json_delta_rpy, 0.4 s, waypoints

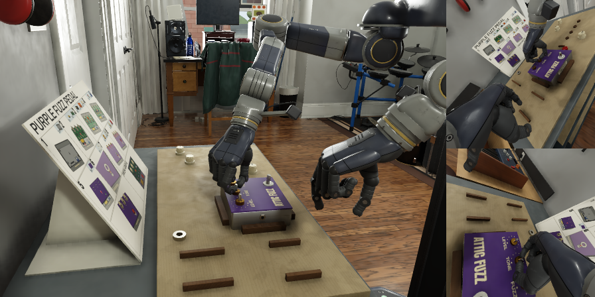R 523 21 63, -2 -3 -100, 69 72 -4, 2, tips 18 35 106, 18 59 108, 7 44 74, -9 40 66, -21 39 60. L 397 226 131, 2 -1 -100, -91 42 -2, 28, tips 15 -17 124, 15 -76 125, 6 -43 74, -10 -40 66, -21 -39 59. Base. Camera 669 680 405, -17 -93 -34, -99 17 1

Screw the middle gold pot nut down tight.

{"right": {"position": {"x": 2.3, "y": -0.2, "z": -5.0}, "rotation": {"roll": 0.2, "pitch": -0.2, "yaw": 18.8}, "thumb": {"thumb_x": 0.3, "thumb_y": -0.8, "thumb_z": 0.2}, "index": {"index_x": -0.2, "index_y": -0.3, "index_z": -0.1}, "middle": {"middle_x": 0.0, "middle_y": 0.0, "middle_z": 0.1}, "ring": {"ring_x": 0.0, "ring_y": -0.1, "ring_z": 0.0}, "little": {"little_x": 0.2, "little_y": 0.0, "little_z": 0.1}}, "left": {"position": {"x": 0.0, "y": -0.5, "z": -0.1}, "rotation": {"roll": 0.0, "pitch": 0.0, "yaw": 0.2}, "thumb": {"thumb_x": 0.2, "thumb_y": -0.6, "thumb_z": 0.2}, "middle": {"middle_x": 0.0, "middle_y": 0.0, "middle_z": 0.1}, "ring": {"ring_x": 0.0, "ring_y": 0.1, "ring_z": 0.0}, "little": {"little_x": 0.2, "little_y": 0.0, "little_z": 0.0}}, "base": {"forward": -0.8, "left": 0.1, "turn_left": 0.0}}
